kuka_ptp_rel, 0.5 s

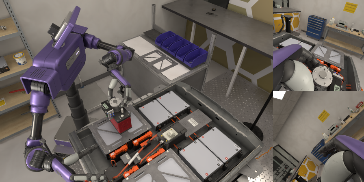R joints -4 39 56 115 -109 51 -115, 643 -836 454, 85 53 -5, 53 -84 7, 168, tips 26 -19 216, 37 182 218, 7 183 219, -22 184 213, -49 181 180. L joints 79 -2 -64 103 46 -77 103, 602 -359 400, -17 -71 -69, -98 16 7, 57, tips 20 -43 217, 41 -127 219, 11 -125 220, -18 -74 98, -39 -73 89. Torso joints 489. Camera 979 -1303 1451, -17 71 -68, 98 19 -4

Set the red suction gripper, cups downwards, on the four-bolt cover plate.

L: PTP_REL {A1 -3.00, A2 0.91, A3 -1.57, A4 0.76, A5 -2.10, A6 2.00, A7 0.39}
L: GRIP(42.3)
